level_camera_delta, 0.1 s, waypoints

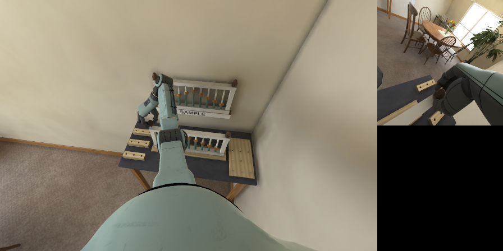R -222 715 568, 1 100 0, -91 0 -41, 22, tips 19 35 148, 32 75 150, 7 76 149, -14 52 68. Base. Head -9 53. Camera 1803, 0 79 61, 100 0 0

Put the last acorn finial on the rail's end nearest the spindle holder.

R496511500500486501486t501514496i498490497m500496499r500500500 B500500500 E500500
